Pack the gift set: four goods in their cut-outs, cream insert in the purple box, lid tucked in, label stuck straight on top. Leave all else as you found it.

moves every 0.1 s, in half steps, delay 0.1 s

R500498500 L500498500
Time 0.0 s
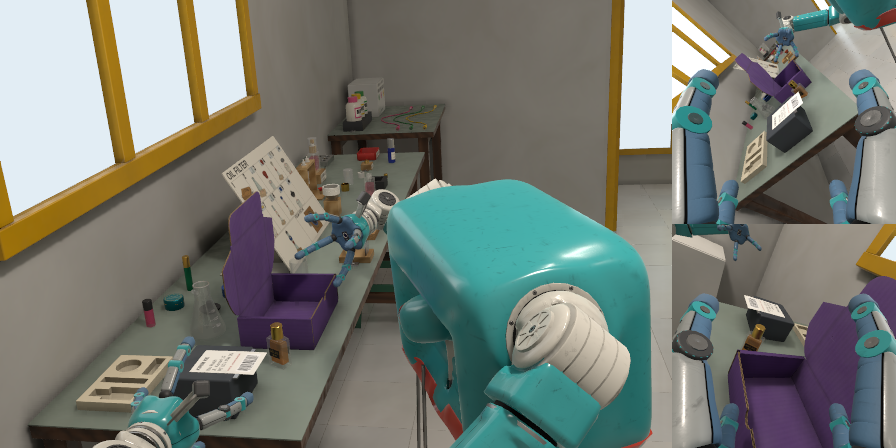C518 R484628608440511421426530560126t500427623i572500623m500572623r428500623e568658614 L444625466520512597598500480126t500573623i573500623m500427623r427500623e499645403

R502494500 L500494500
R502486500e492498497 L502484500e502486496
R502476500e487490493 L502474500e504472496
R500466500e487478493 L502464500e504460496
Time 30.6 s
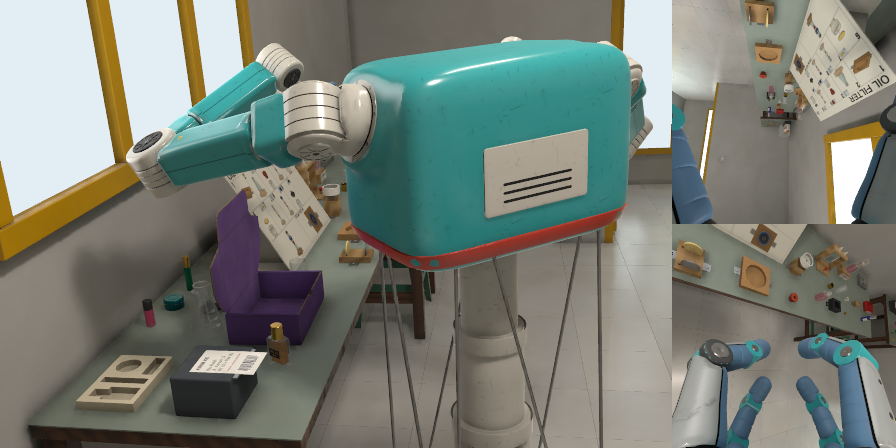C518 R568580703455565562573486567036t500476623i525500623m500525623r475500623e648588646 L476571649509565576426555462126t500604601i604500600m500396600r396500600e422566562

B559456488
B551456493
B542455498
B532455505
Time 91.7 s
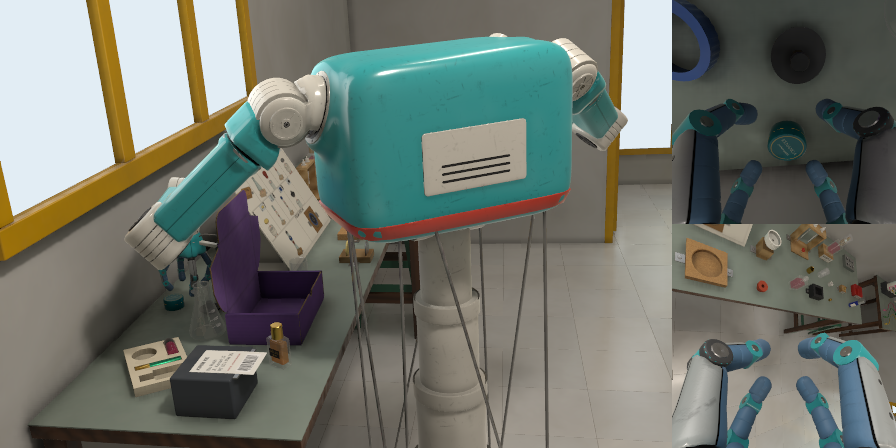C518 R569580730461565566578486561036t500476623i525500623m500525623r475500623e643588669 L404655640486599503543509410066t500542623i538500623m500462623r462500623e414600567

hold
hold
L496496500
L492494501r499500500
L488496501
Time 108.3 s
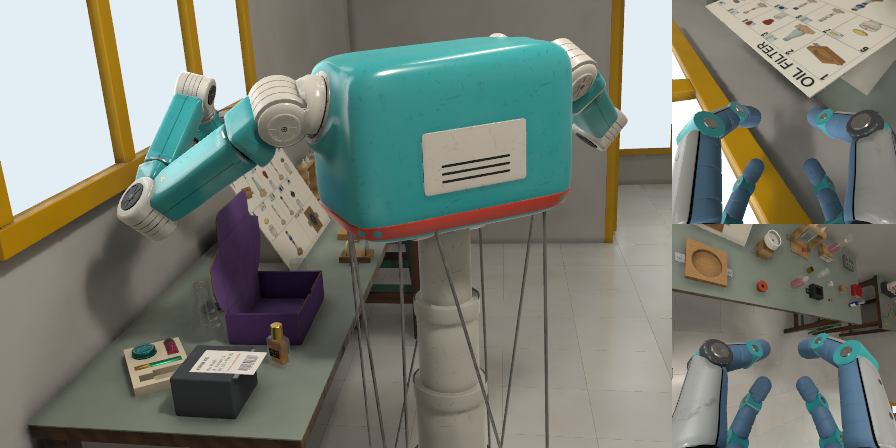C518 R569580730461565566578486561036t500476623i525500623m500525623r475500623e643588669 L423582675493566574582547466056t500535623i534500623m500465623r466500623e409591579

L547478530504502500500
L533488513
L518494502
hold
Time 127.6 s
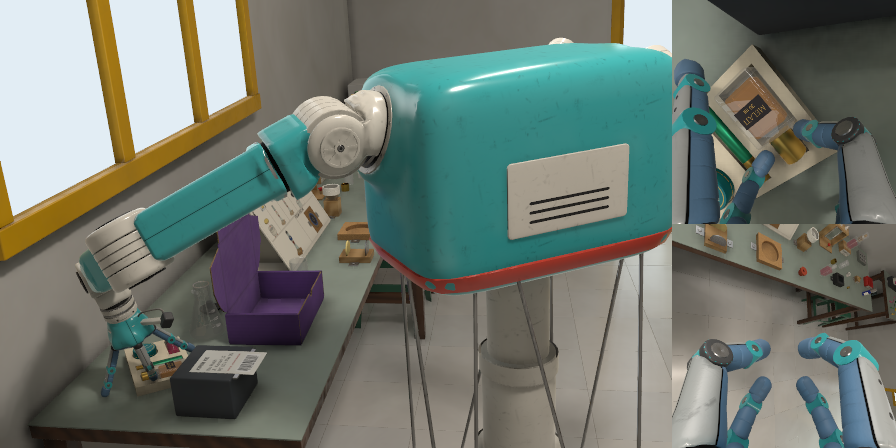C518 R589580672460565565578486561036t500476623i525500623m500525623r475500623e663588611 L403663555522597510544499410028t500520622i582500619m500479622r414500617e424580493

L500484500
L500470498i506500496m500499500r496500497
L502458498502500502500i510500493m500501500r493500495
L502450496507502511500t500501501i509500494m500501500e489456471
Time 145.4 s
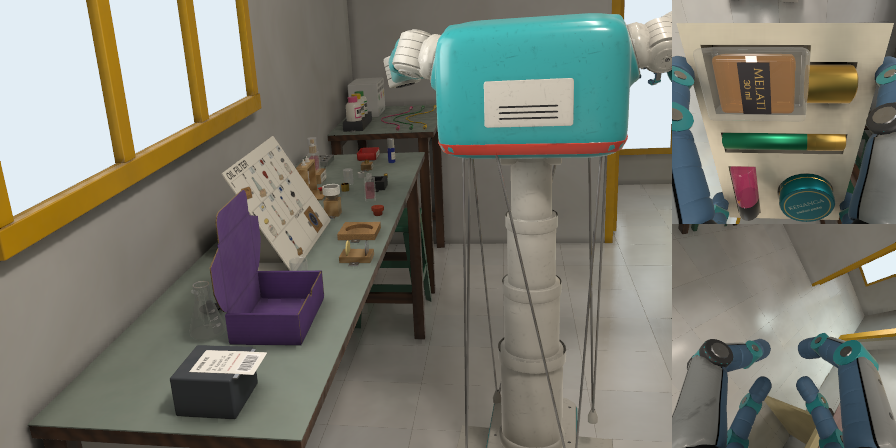C518 R721580799507565576599486503036t500476623i525500623m500525623r475500623e743588704 L610617831500600500413500450126t500585616i585500615m500415616r416500616e544564799

B519500512
B513500510
L500494496 B507501507
B502501507
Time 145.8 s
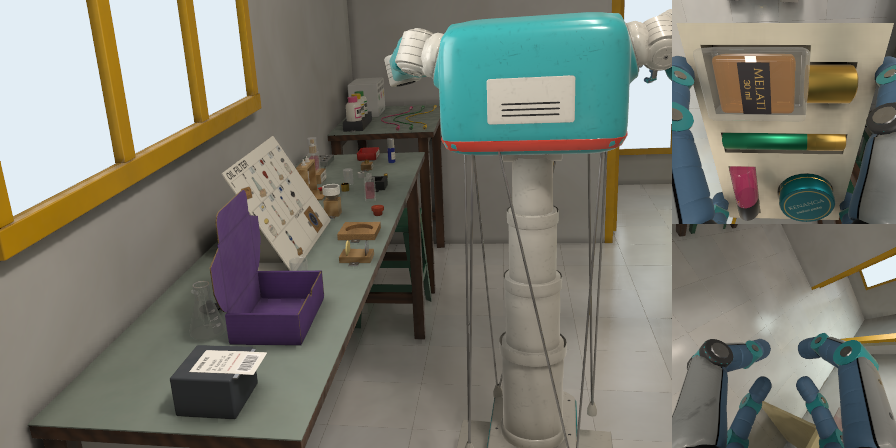C518 R721580808506565576599486505036t500476623i525500623m500525623r475500623e746588715 L610617838500600500414500448126t500585616i585500615m500415616r416500616e545564806

B500501510
B500502517
B500502525
R498498500 L498498500 B499503534
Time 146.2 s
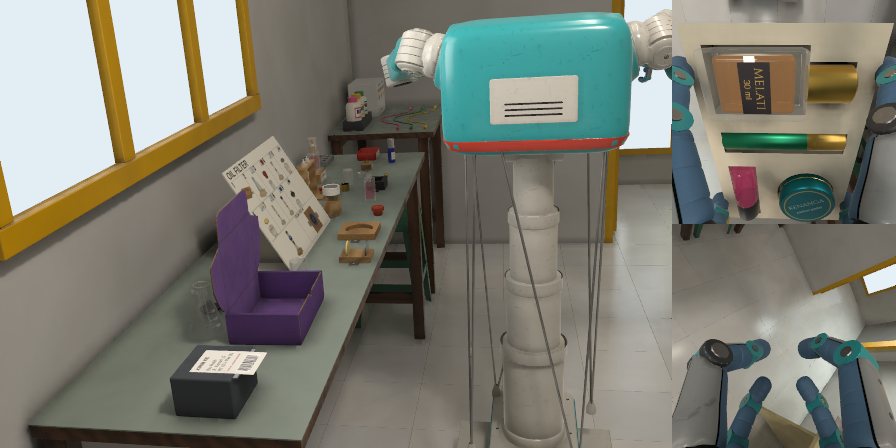C518 R717580812503564576599486509036t500476623i525500623m500525623r475500623e746588720 L605617838500600500416500445126t500585616i585500615m500415616r416500616e542564804

L496496498 B499504542
B500505549
L498496498500498500500 B500507555
R498498502 B500509561
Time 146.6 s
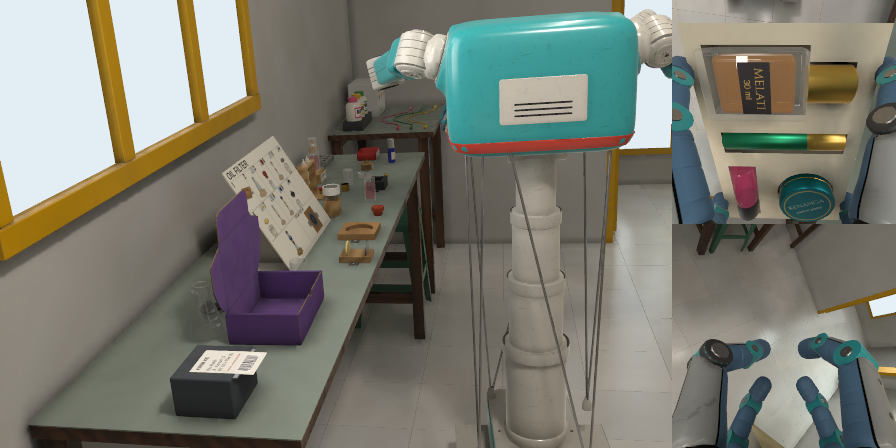C518 R703580824493564576597486521036t500476623i525500623m500525623r475500623e744588735 L588617835500600500425500434126t500585616i585500615m500415616r416500616e532564794

B501511567
B501513570
R498498500 B500516571
Lm501514506r513501506 B501518576
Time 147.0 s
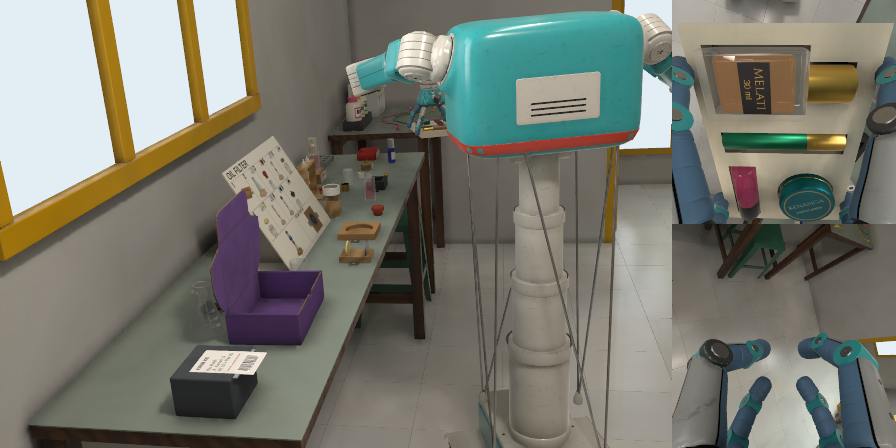C518 R678580841477565573590486541036t500476623i525500623m500525623r475500623e737588761 L564617828500600500440500420126t500585616i585500615m500415616r416500616e517565776

L500494498 B502521581
B503523581
B504525579
R500498500 B504528575
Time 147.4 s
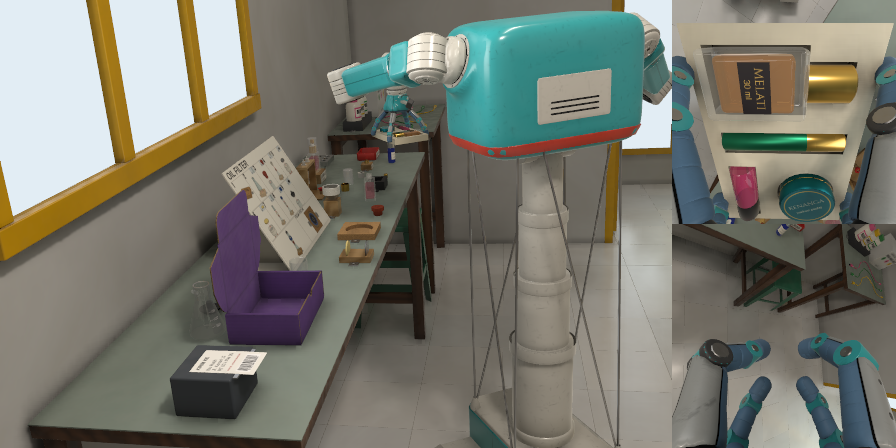C518 R644580853460565565577486562036t500476623i525500623m500525623r475500623e722588789 L536617811500600500462500407126t500585616i585500615m500416616r416500616e504564751

L500498500 B504531564
R502498500 B504534561
B504536560
B503539552
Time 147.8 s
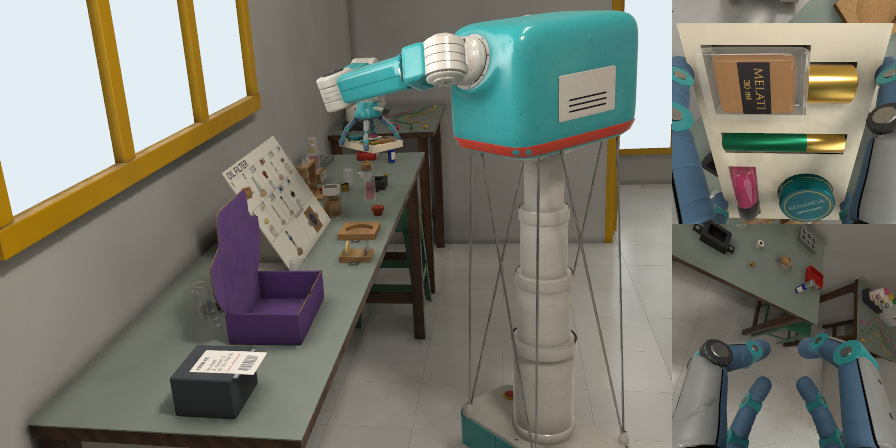C518 R608580857445564553560486579036t500476623i525500623m500525623r475500623e699588815 L514617791500600500486500401126t500585616i585500615m500416616r416500616e498565724

B503541543
R506498499 B502543540
B502545531
B501547525
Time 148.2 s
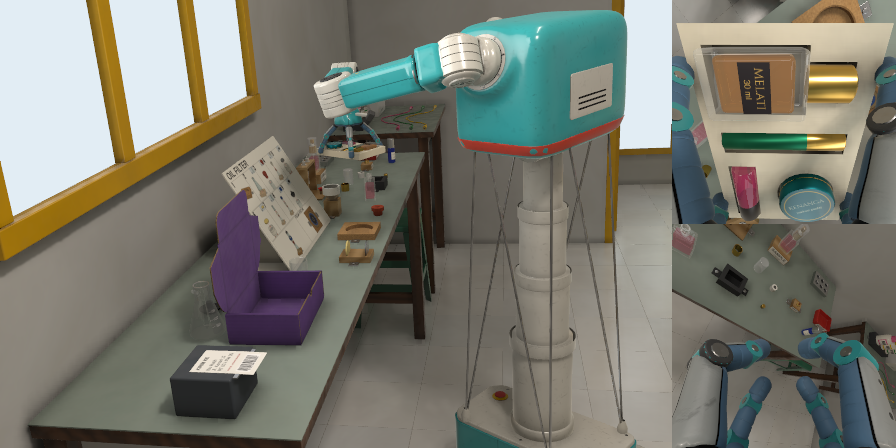C518 R585580856437564544547486587036t500476623i525500623m500525623r475500623e677588831 L502617776500600500502500400126t500585616i585500615m500416616r416500616e497565704

B501549519
L502494502 B500550511
R504496498 B499552504
B499552500
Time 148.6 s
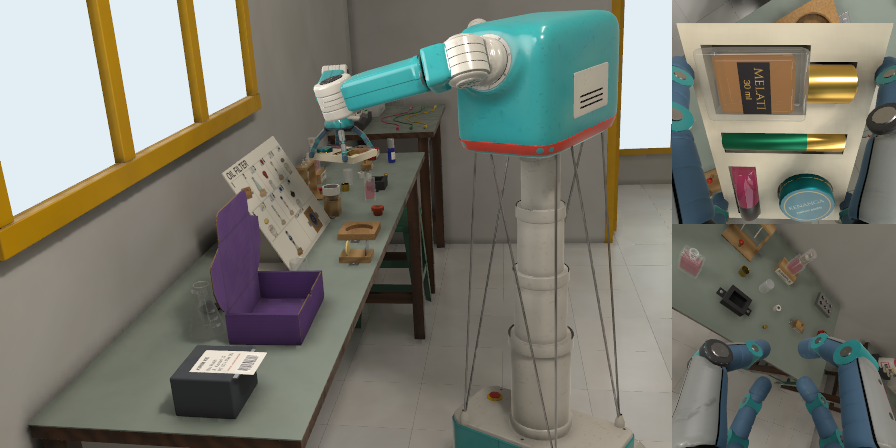C518 R571580854434565538538486591036t500476623i525500623m500525623r475500623e665588837 L496617767500600500511500401126t500585616i585500615m500416616r416500616e498565694

L504494498
hold
hold
hold
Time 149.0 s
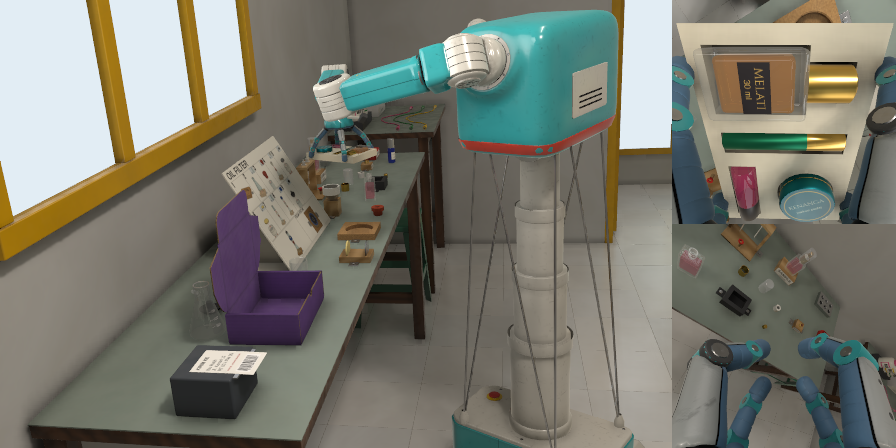C518 R571580855434565538539486591036t500476623i525500623m500525623r475500623e665588838 L496617768500600500510500401126t500585616i585500615m500416616r416500616e497564695

hold
hold
R500498500
L502496500
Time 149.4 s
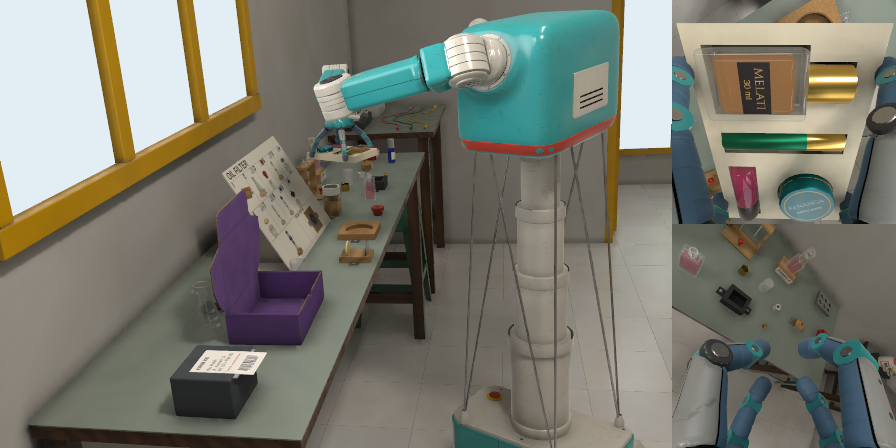C518 R571580855434565538539486591036t500476623i525500623m500525623r475500623e666588837 L496617768500600500510500401126t500585616i585500615m500416616r416500616e497564695

Lt501495502i491501504m501514506r513501506
Li491501504m501514506r513501506 B500500500
L499494490500494500500i491501504m501514506r513501506
L496494476500488500500i491501505m501514507r513501507
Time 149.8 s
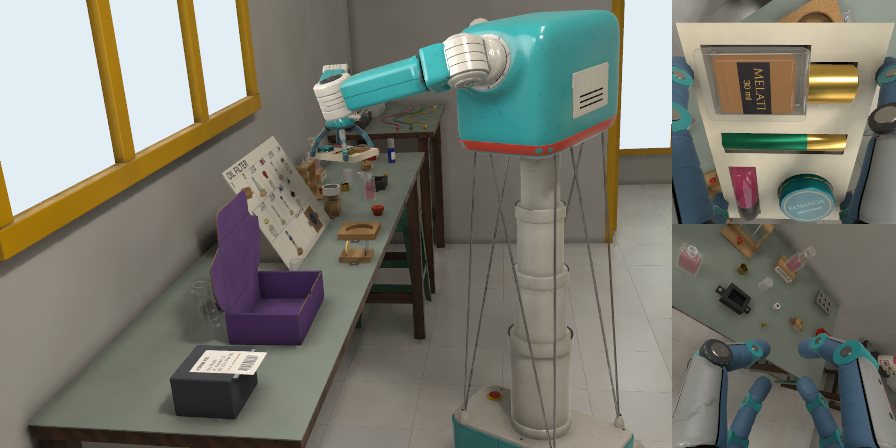C518 R572580855434565538539486591036t500476623i525500623m500525623r475500623e666588837 L496617768500600500510500400126t500585615i585500615m500416616r416500616e497565696

R496498498 L487494447500474500500i491501505m501514507r513501506
L485490421500462500500i491501505m501514507r513501506
R506494495 L481496403502450498500i490501505m501514507r513501506
R506496499 L476504394500440498500i490501505m501514506r513501506
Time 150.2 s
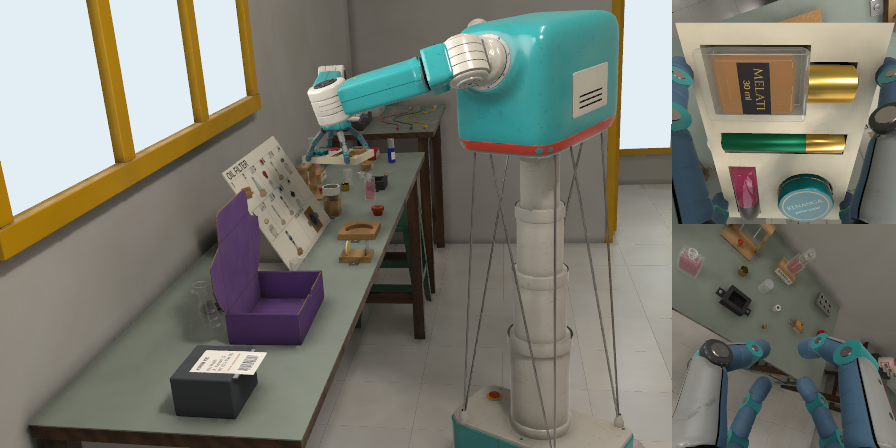C518 R571580854434564538539486591036t500476623i525500623m500525623r475500623e665588838 L493616755499600500533500406126t500584615i585500615m500415616r416500616e494565685

L469512384500434498500i490501505m501514506r513501506
L469518378500434500500i491501505m501514506r513501506
L473524376500432500500i491501505m501514506r513501506
L475526380500434498500i490501505m501514506r513501506
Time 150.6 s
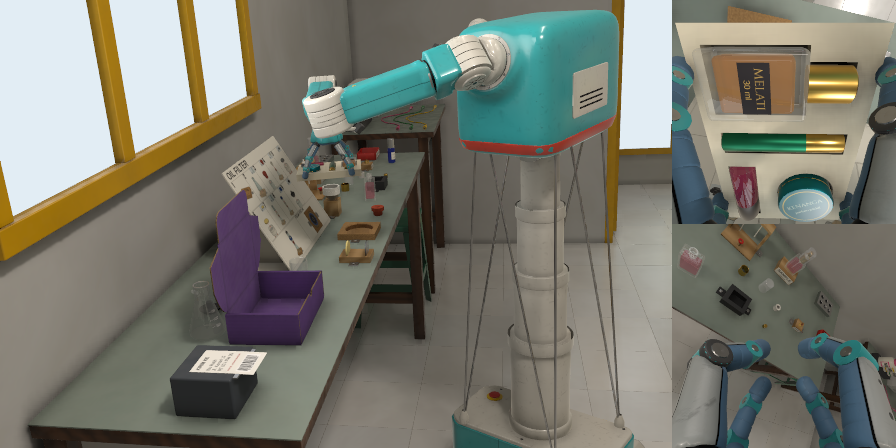C518 R571580855434565538539486591036t500476623i525500623m500525623r475500623e666588838 L487620729499600500574501432126t500584615i585500615m500416616r416500616e492567660

L475530382500434498500i490501505m501514506r513501506e522482392
L475530382500434498500i490501505m501514507r513501506
L477530380500434498500i490501505m501514507r513501506
L479528379500434500500i490501505m501514507r513501506
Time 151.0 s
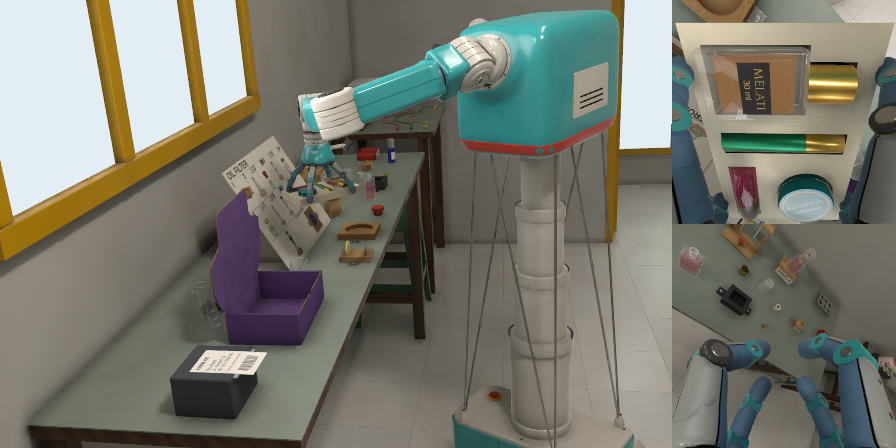C518 R571580855434565538539486591036t500476623i525500623m500525623r475500623e666588837 L481627704500600500597500476126t500584615i585500615m500416616r416500616e497564637

L479528379500434500500i490501505m501514506r513501506
R502498500 L479526379500434500500i490501505m501514506r513501506
L479524379500436500500i490501505m501514506r512501506
L481524377502442500500i490501505m501513506r512501506
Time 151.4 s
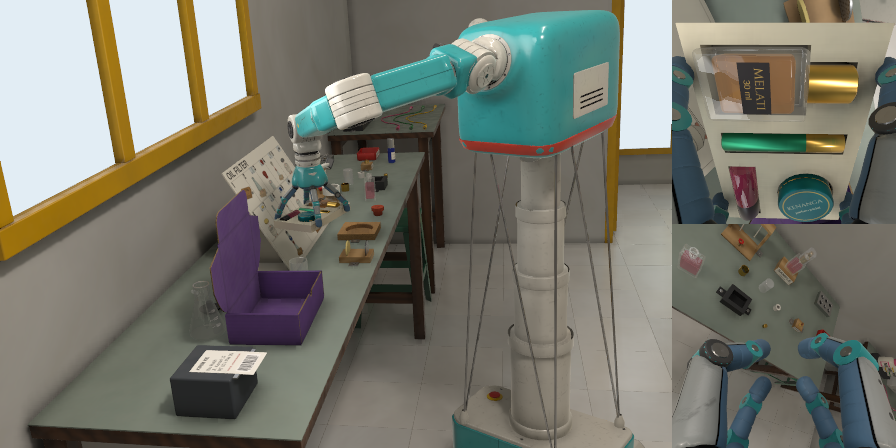C518 R572580855434565538539486591036t500476623i525500623m500525623r475500623e666588837 L476634677500600500597500526126t500584615i585500615m500416616r416500616e506556619

L479522377502454500500i490501505m501513506r513501506
L477520378500466500500i490501505m501513506r513501506
L475520378498480500500i491501505m501513506r513501506
L473520378500492500500i490501505m501513506r513501506
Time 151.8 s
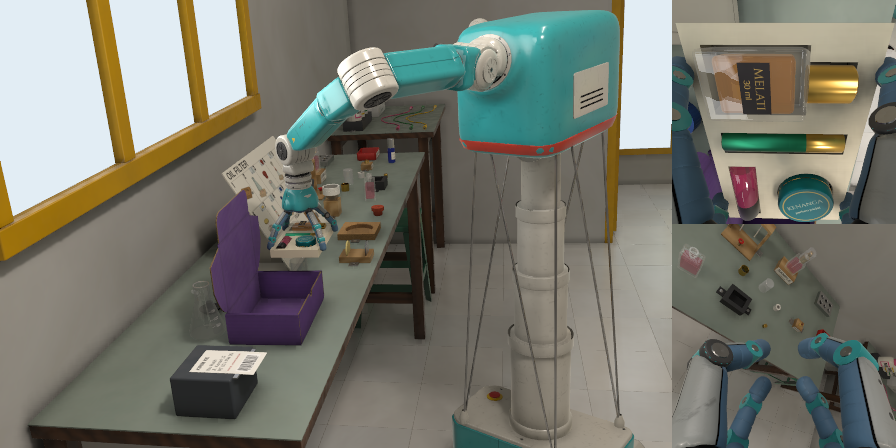C518 R572580855434565538539486591036t500476623i525500623m500525623r475500623e666588837 L472639651500600500583500555126t500584615i585500615m500416616r416500616e513544610

L471518378500498502500i490501505m501513506r513501506
L467516380i490501505m501513506r512501506
L466516393i490501505m501513506r512501506
L468514409i490501505m501513506r512501506
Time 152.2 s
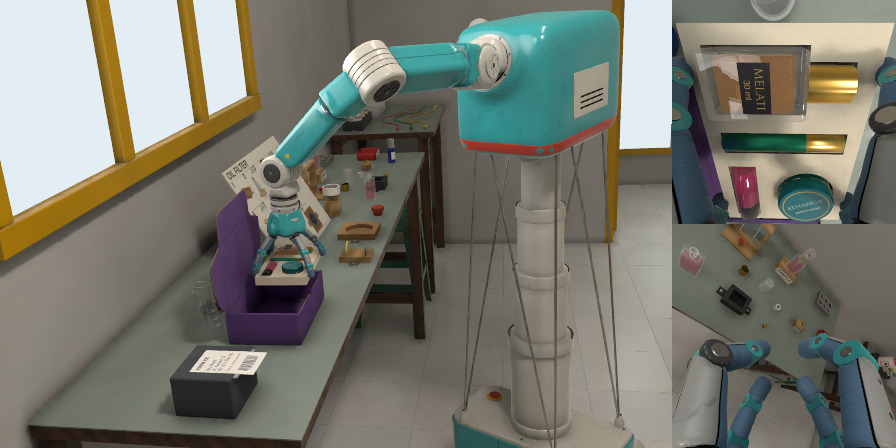C518 R572580855434565538539486591036t500476623i525500623m500525623r475500623e666588837 L465644625499600500582500557126t500584615i585500615m500416616r416500616e516541607

L478508430498500500500i490501505m501513506r513502506
L486504455i490501505m501513506r513502506
L492500479i490501505m501513506r513502506
L495498494i490501505m501513506r512502506
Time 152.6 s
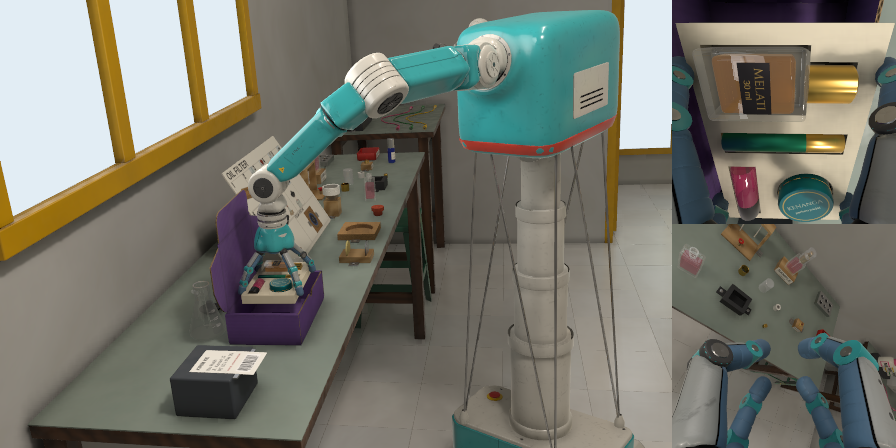C518 R572580854434565538539486591036t500476623i525500623m500525623r475500623e666588837 L460647611500600500582500557126t500584615i585500615m500416616r416500616e517547606

Li490502505m501513506r512502506
Li490502505m501513506r512502506
Li490502505m501513506r512502506
L502494500t500495503i490502505m501513506r513502506
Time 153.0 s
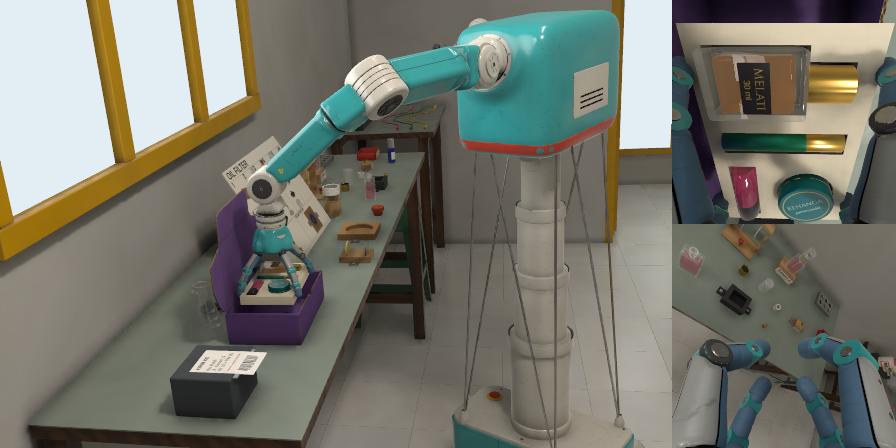C518 R572580855434565538539486591036t500476623i525500623m500525623r475500623e666588837 L460647611500600500582501557126t500584615i585500615m500416616r416500616e517548606

Li490502505m501513506r513502506
L500498504i490502505m501513506r512502506
L499500508i490502505m501513506r512502506
L497502512i490502505m501513506r512502506
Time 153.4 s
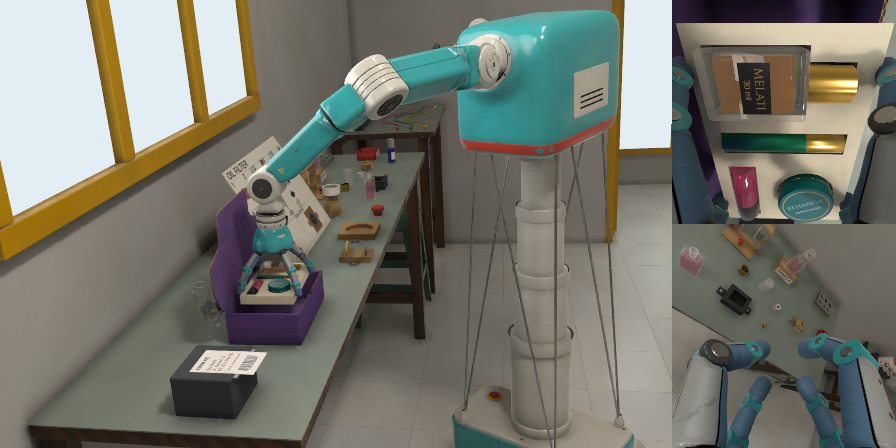C518 R572580854434565538539486591036t500476623i525500623m500525623r475500623e666588837 L460647612499600500582501557126t500584616i585500615m500416616r416500616e517548606

L495506512500500502500i490502505m501513506r512502506
L497512512i490502505m501513506r512502506
L499518508i490502505m501513506r512502506
L500524502i490502505m501513506r512502506
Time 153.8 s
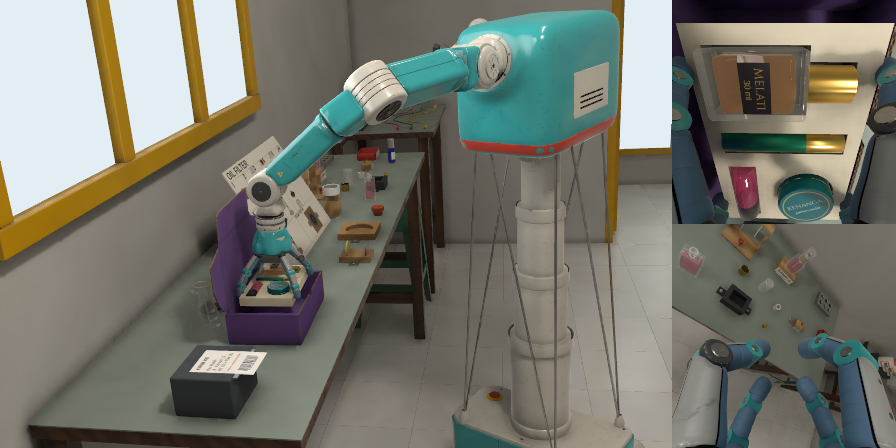C518 R572580855434565538539486591036t500476623i525500623m500525623r475500623e666588837 L459649615499600500582501557126t500584616i585500615m500416616r416500616e516551606

L500532500i490502505m501513506r512502506
L500536500i490502505m501513506r512502506
L502538500i490502505r512502506
L502536500i490502505r512502506e495530511
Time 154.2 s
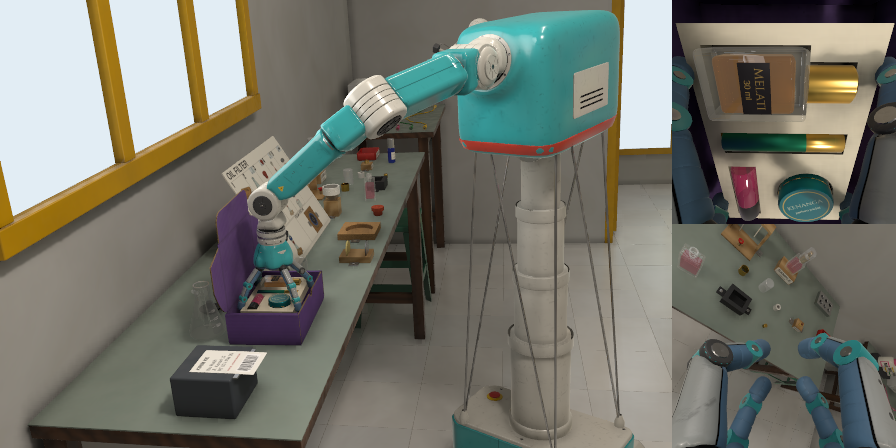C518 R572580855434565538539486591036t500476623i525500623m500525623r475500623e666588837 L459656615499600500582501557126t500584616i585500615m500416616r416500616e515558607

L500532500i490502505r512502506
L500524500i490502505r512502506
L502518500i490502505r512502506
L502510500i490502505r512502506
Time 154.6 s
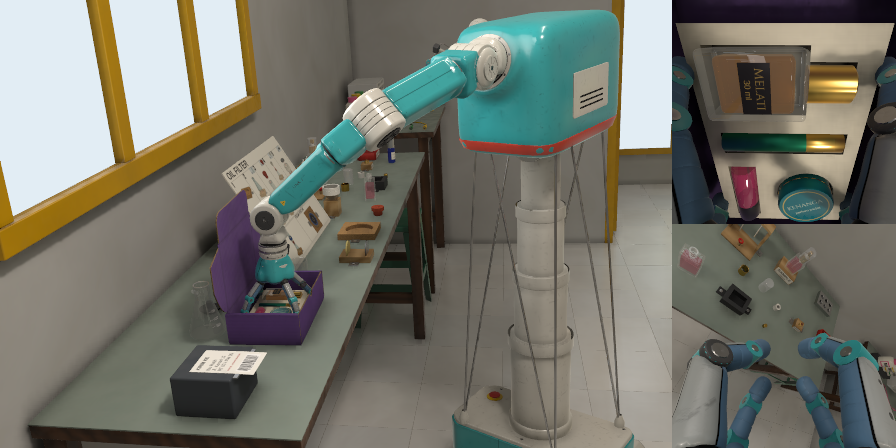C518 R572580855434565538539486591036t500476623i525500623m500525623r475500623e666588837 L459665615499600500582501557126t500584616i585500615m500416616r416500616e515564609

L500504500t500496502i494501503m500508504r508501504
L500500500t500499500i499500501m500502501r502500501
Lt500501499i501500499m500499499r499500499
Lt500503498i502500498m500498498r498500498
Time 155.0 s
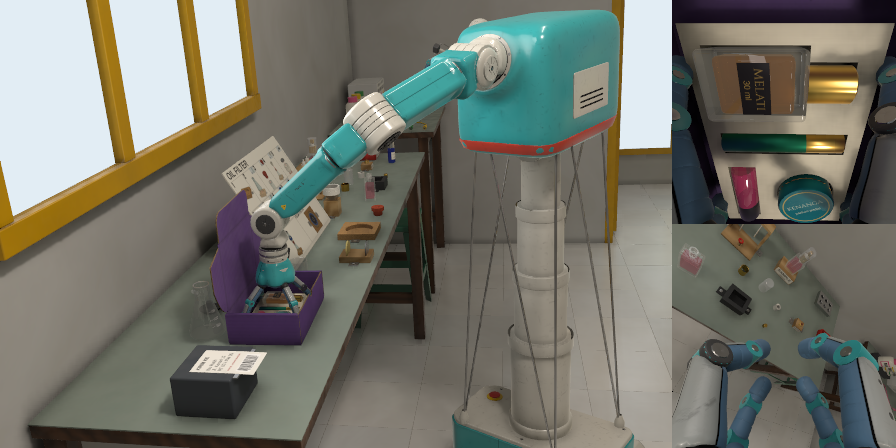C518 R572580855434565538539486591036t500476623i525500623m500525623r475500623e666588837 L459666615499600499582501557126t500585615i586500615m500415615r415500615e515566610

Lt500504498i503500498m500497498r497500498
Lt500503498i503500498
Li501500499m500498499r498500499
Li501500499r498500498
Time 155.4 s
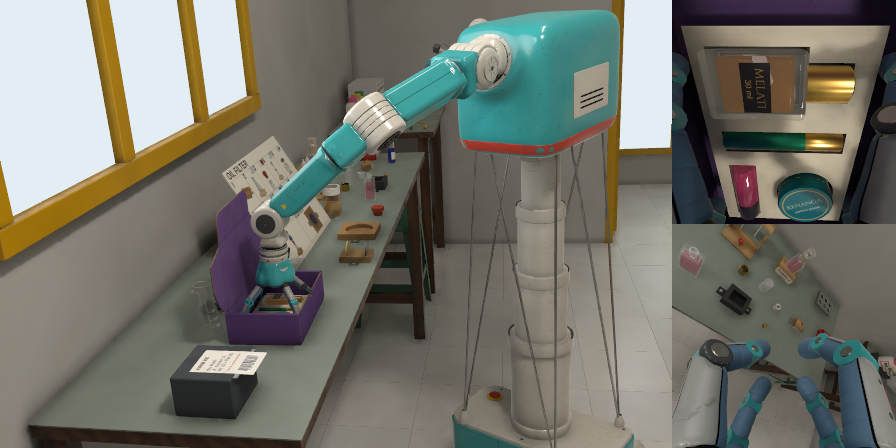C518 R572580855434565538539486591036t500476623i525500623m500525623r475500623e666588837 L459666615499600500582501557126t500589613i589500612m500411613r412500613e515566610

Lm500499499
Lt500501499
hold
hold
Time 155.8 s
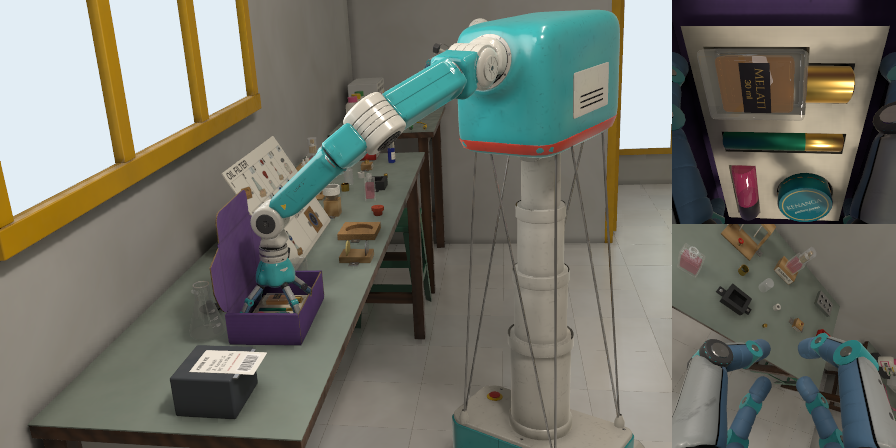C518 R572580855434565538539486591036t500476623i525500623m500525623r475500623e666588837 L459666615499600500582501557126t500590612i589500612m500411612r411500612e515566610

hold
hold
hold
L500498500
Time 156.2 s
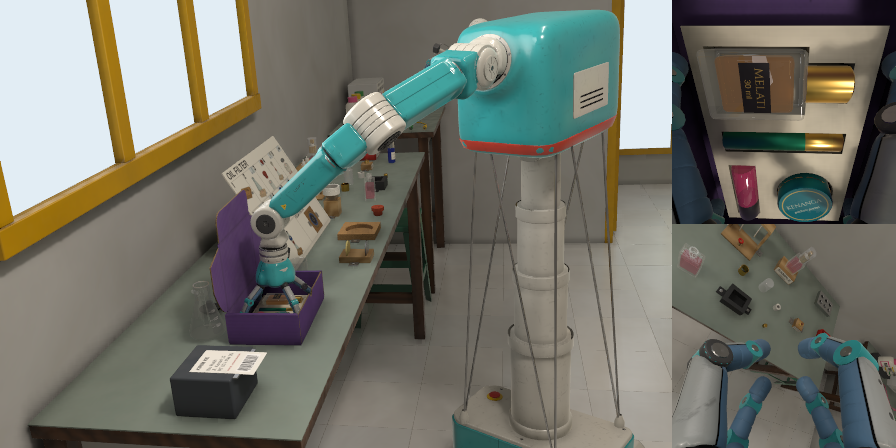C518 R572580855434565538539486591036t500476623i525500623m500525623r475500623e666588837 L459666615499600500582501557126t500590611i589500612m500410612r411500612e515566610

hold
hold
L500490500
L500480500
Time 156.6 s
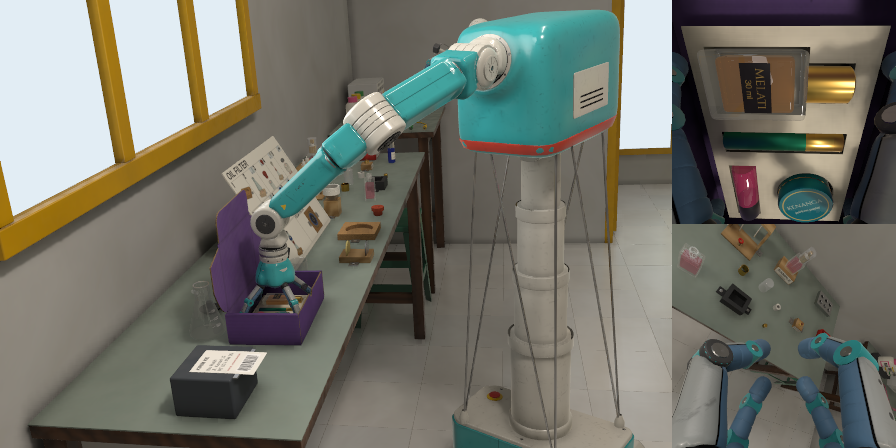C518 R572580855434565538539486591036t500476623i525500623m500525623r475500623e666588837 L458666615499600500582501557126t500590611i589500612m500410612r411500612e515566610

L502464498
L502450498
L504438498
L510428499
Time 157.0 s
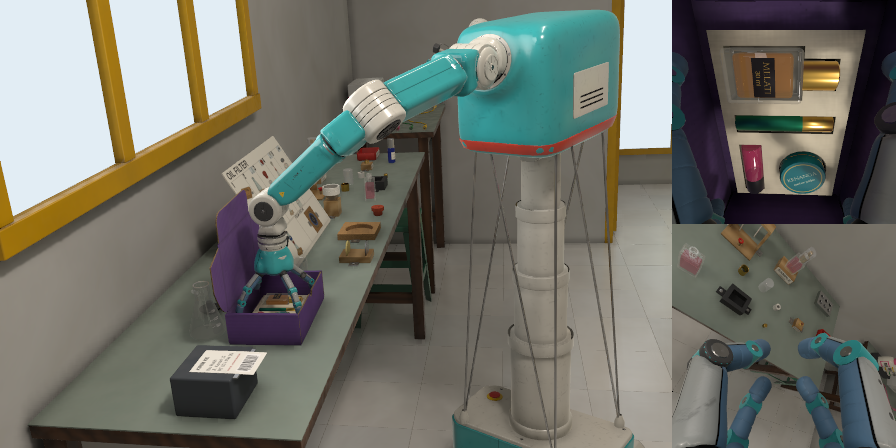C518 R572580855434565538539486591036t500476623i525500623m500525623r475500623e666588837 L458658615499600500582501557126t500590611i589500612m500410612r411500612e515560608

L521426506
L530428517500502500500
L540432541
L550436562502506502500
